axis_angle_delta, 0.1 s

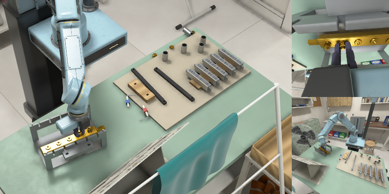R 538 -288 49, 0 0 -100, -7 -100 0, 12. Camera 1408 -803 1369, -48 45 -75, 66 75 3

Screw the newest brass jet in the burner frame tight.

position: 0.2 -0.1 0.0; rotation: 0.01 0.01 -1.00 28.5; gripper: 0.0
